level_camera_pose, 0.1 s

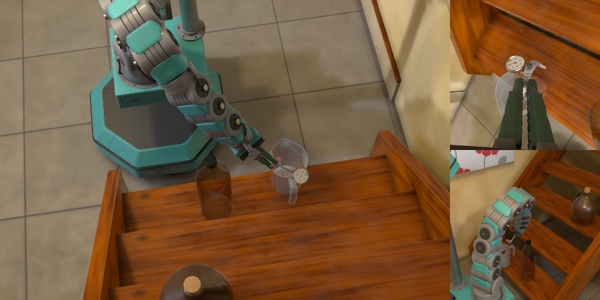R 67 1716 834, 55 83 -7, -73 44 -52, 5. Camera 1812, -3 89 45, 100 3 0
R517929458555583493427544448005

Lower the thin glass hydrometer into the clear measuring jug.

R520939461548587492424537447006
